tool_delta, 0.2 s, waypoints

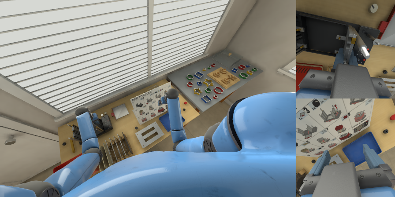R 145 712 434, -4 96 29, 99 -1 15, 94. L -446 834 303, 2 100 1, 87 -2 48, 15. Base. Camera 958, 0 83 56, 100 0 0

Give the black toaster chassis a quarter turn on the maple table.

R498502499500500500500 L499501484502501500485 B500500500
